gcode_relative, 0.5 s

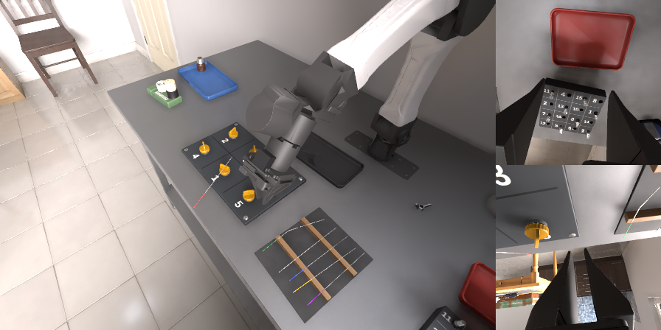R 446 -362 64, 59 2 -81, -5 100 -2, 15. L 259 48 138, 2 -4 -100, 4 100 -3, 75. Camera 646 -159 496, -40 -52 -75, -78 62 -1

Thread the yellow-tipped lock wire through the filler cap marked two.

T1 G91 G1 X-21.1 Y103.1 Z-1.9 A0.9 B-0.1 C-9.4 S14.5
T2 G91 G1 X0.0 Y0.3 Z0.0
